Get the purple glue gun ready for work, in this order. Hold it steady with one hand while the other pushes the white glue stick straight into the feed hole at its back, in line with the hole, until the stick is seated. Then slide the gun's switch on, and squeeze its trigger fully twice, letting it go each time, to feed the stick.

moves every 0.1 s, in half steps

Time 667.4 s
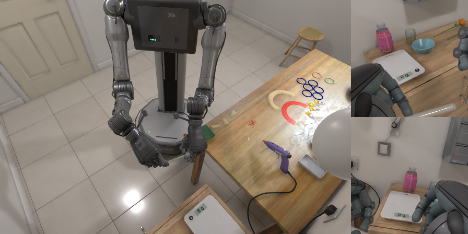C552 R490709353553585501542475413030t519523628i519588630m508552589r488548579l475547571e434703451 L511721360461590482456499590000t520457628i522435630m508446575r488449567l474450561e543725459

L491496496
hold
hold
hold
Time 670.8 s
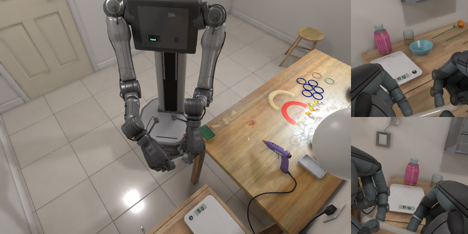C552 R499723353551586498538475411000t521542627i522564629m508552583r488548574l475548567e442707456 L510721359461590481456500590000t521457628i522435630m508446575r488449567l474450561e542724459

Rm500500496r500500497 Lt500501500i500499500
Rm500500496r500501497l500500497 L501494502
L502492504t500501500i500499500
Rm500500496r500501497l500500497 L512482509i500499500
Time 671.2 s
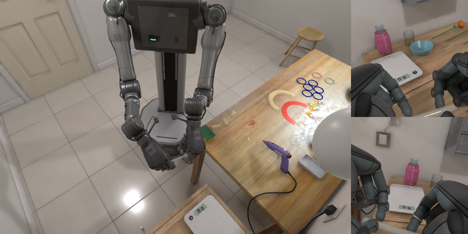C552 R499723353551586498538475411000t521542627i522564629m508552579r488548571l475548564e442707456 L511721359461590481456500590001t521459629i522434630m508446575r488449567l474450561e543724459

L525472516t500503500i499497500
Rm500501497r500501497l500501498 L542462527t500507501i499492500m500501504r500501502l501501502
L558458534t500510501i499489499m500501507r500504504l501503504
L572456545t499511501i498488499m500500507r500502507l501502506
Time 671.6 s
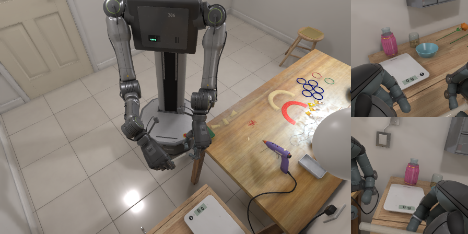C552 R499723353551586498538475411000t519543627i522564629m508553575r488549568l474549561e442707456 L518715363461590481456500590013t521467629i521425630m508447580r488452570l474453564e549724458

Rt505521489m500501499r499502499l500501499 L579458548t499508499i499490499m500500507r500501504l500501504
L559470536t499503499i499494500m500501506r500500503
L529482520t500500499m500501505r500500502l500500502
Lr500500502l501500502
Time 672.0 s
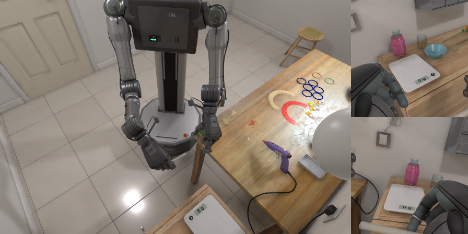C552 R499723353551586498538475411000t520542627i522564629m508554574r488551567l474550561e442707456 L528710369461590481456500590022t520472628i520417629m508448587r488452574l474453567e561724457

Lr500500502l501500502
Lm500500501r500500502l501500502
Lr500500502
Lt500502504i500496506m499500505r500500503
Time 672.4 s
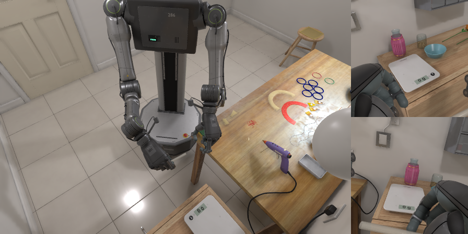C552 R499723353551586498538475411000t520542627i522564629m508554574r488551567l474550561e442707456 L528710369461590481456500590021t520472628i520417630m508448588r488452577l475453570e562724457

Lt500513515i500483517m499497524r500504513l501503506
Lt500526520i501468519m497471550r498488548l501501530
Lt498536513i504466510m498444552r496455564l497474555
L499498503t500527504i506479502m499433534r497429552l489433549
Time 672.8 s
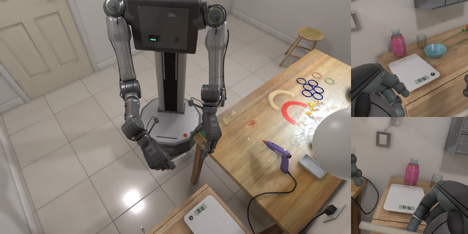C552 R499723353551586498538475411000t520542627i522564629m508554574r488551567l474550561e442707456 L528710369461590481456500590090t519503648i522381649m504410645r485428637l474444616e562724457

Lt499514499m500454511r499440521l491425521
Lt499506499i502497500m500478501l495453499
Lr500483497l500480493
hold
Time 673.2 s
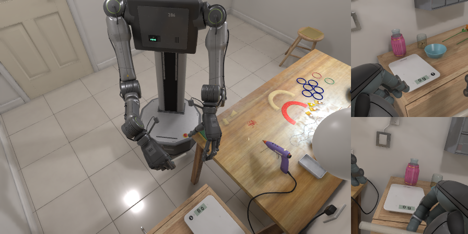C552 R499723353551586498538475411000t520542627i522564629m508554574r488551567l474550561e442707456 L528710369461590481456500590114t518513647i525376648m505376649r485378645l466379624e562724457

Rr500501499l502497503 Ll500496498
hold
Ll500498499
Rl502498502
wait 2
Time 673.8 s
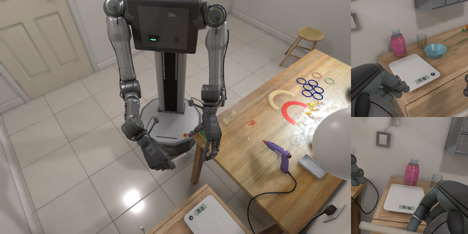C552 R499723353551586498538475411000t520542627i522564629m508554574r488552567l476545564e442707456 L528710369461590481456500590114t518513647i525376649m505376649r485374644l467377622e562724457

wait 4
R498488501494496501500 L532498508495512491500t500498501i500502501m500502500r500503500l500501501
R498478501489490501500 L565500514493526483500t500495501i500506501m500506500r500507500l500504502
R498470501485486501500 L593502520489534476500t500491501i500509500m500509500r500510500l500506503
R498470501485484501500 L601502522489538476500t500489501i500510500m500511500r500510500l500507504
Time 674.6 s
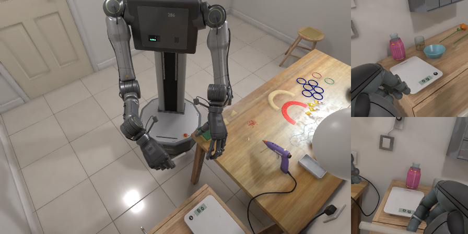C552 R499720353551586496542471414000t520542627i522564629m508554574r488552567l476545564e441707455 L537711370466592482467506594109t518509648i525383650m505381649r485381644l467381624e575723459

R498470501485482501500 L599502523487538477500t500490500i500509499m500511500r500510500
R496470500486482503500 L597500522487538477500t500494500i500510500m500511500r500511500l500505502
R496470500486482503500 L597500522487536477500i500510500m500511500r500511500l500506502
R496472500486484503500 L597502522489536476500t500499498i500506500m500510500r500506500l500506502
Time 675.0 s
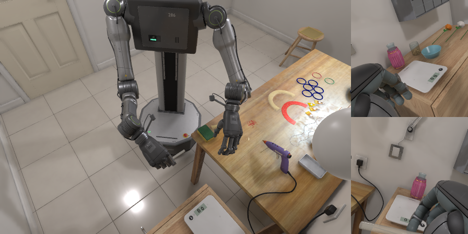C552 R499716352550587494550466421000t520542627i522564629m508554574r488552567l476545564e439705453 L552712373474595482488515598086t518498649i525394649m505394649r485393644l467389628e601718466

R498470501487484501500 L599502523489536476500t500495500i500505500m500505500r500506500l500506501
R498470501487484501500 L598502521489536476500t500491500i500504500m500504500r500504500l500503500
R498470501485482501500 L599502523487536477500t500489500i500504500l499500499
R496470500485482501500 L597502522487536477500i500505500m500503500l499499498
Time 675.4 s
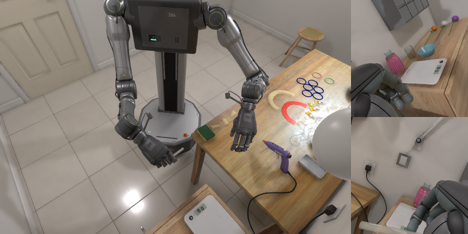C552 R499711352549587492558460429000t520542627i522564629m508554574r488552567l476545564e437702451 L570712376484597480512522597073t518492648i525401649m505401649r485400644l469401632e625707477

R496470500485482501500 L598504524487536477500t500501500i500501500m500501500l499493498
R496470500485484501500 L598502524487538477500t499500500l499497498
R498472501486484503500 L599504523489536476500t500499500m500499500l499500499
R498472501486484503500 L599504523489536476500l500503500
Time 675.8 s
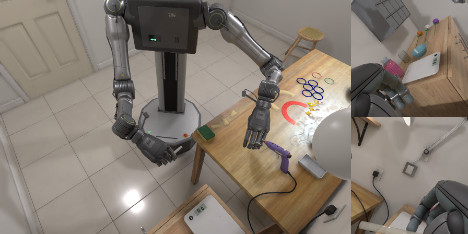C552 R499707351549586489566455439000t520542627i522564629m508554574r488552567l476545564e435700448 L588713380493597476537525589068t518489648i525403649m505403649r485401644l467397630e642692488

R498470501486484503500 L598504524489536476500
R496470500485484501500 L598504524489538476500
R496470500485482501500 L598502524489538476500
R496472500487482501500 L599504523489536476500
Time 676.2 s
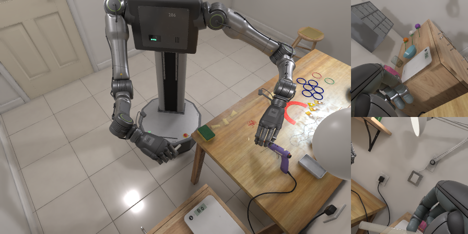C552 R498702351548586486572451450000t520542627i522564629m508554574r488552567l476545564e434696445 L606715383500595470559524577066t518487648i525403649m505402649r485401644l467399630e653677497

R496470502485482501500 L599504523487536477500
R496470502485484501500 L599506523487536477500
R496470502486484503500 L593512520487534477500
R497470499486484503500 L582524516490530478500
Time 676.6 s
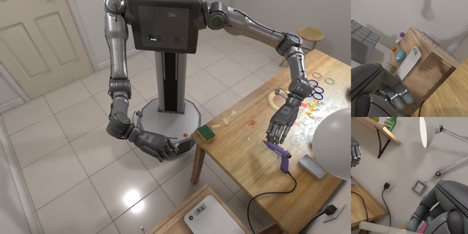C552 R498697351549585483578448464000t520542627i522564629m508554574r488552567l476545564e432693443 L626716386506592462579519558066t518487648i525403649m505402649r485401644l467400630e658666503

R497470499486482503500 L566544507493524483500
R497474499488484502500 L551558502495520487500
R496480502491488500500 L530548497
hold
